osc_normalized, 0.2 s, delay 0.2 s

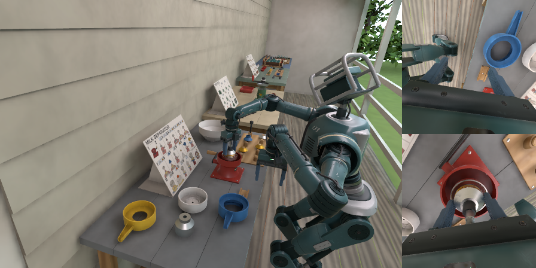R 510 6 863, -1 -1 -100, -49 -87 1, 61. L 273 302 922, 1 -1 -100, 100 2 1, 85. Base. Camera 245 1236 1497, 30 -86 -40, -94 -35 4

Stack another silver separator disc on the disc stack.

[0.000, 0.000, 0.000, 0.000, 0.000, 0.000, -0.32, 0.000, 0.000, 0.000, 0.000, 0.000, 0.000, -0.54, 0.000, 0.000, 0.000]
